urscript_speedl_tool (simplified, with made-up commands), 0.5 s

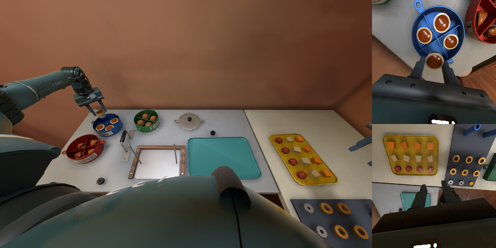R 517 327 169, 0 100 0, 30 0 -95, 37. L -472 463 497, 0 100 0, -78 0 -63, 42. Base. Head 16 49. Camera 563, 0 75 66, 100 0 0

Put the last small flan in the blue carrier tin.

right: speedl(in_tool([0.000, 0.000, 0.000, 0.00, 0.00, 0.00]), a=5)
right: rq_move(169)
left: speedl(in_tool([0.003, -0.001, 0.052, 0.00, 0.00, 0.02]), a=5)
left: rq_move(159)
set_base([0.000, 0.000, 0.000])
set_head([0.00, 0.00])
